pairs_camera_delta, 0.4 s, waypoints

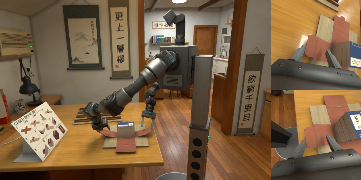R 94 289 1436, -17 91 -38, -97 -21 -9, 69. L -239 309 1385, 19 61 77, 96 -27 -3, 69. Base. Camera 706, -2 -97 -25

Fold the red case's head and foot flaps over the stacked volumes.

R: position x=-39 y=-54 z=-15 rotation rx=-2.4 ry=-0.6 rz=+0.4 grip=-1 | L: position x=+36 y=-54 z=-13 rotation rx=+2.2 ry=-0.1 rz=-0.2 grip=-1
